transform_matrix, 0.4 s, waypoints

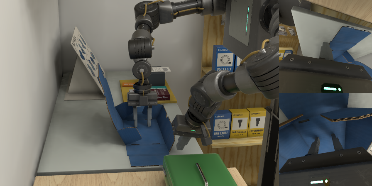R 483 15 896, 0 17 -99, -100 0 0, 40. L 385 259 921, 23 -41 -88, 97 9 21, 0. Camera 644 1407 1515, -10 -94 -33, -99 10 1
right matrix: -0.002 -1.000 0.002 0.483 -0.985 0.003 0.170 0.015 -0.170 -0.002 -0.985 0.896; gripper: 0.040
left matrix: 0.007 0.972 0.234 0.385 0.905 0.093 -0.415 0.259 -0.425 0.215 -0.880 0.921; gripper: 0.000

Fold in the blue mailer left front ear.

right matrix: -0.002 -1.000 0.002 0.484 -0.985 0.003 0.175 0.015 -0.175 -0.001 -0.985 0.884
left matrix: -0.001 0.989 0.147 0.404 0.878 0.071 -0.473 0.219 -0.478 0.129 -0.869 0.905
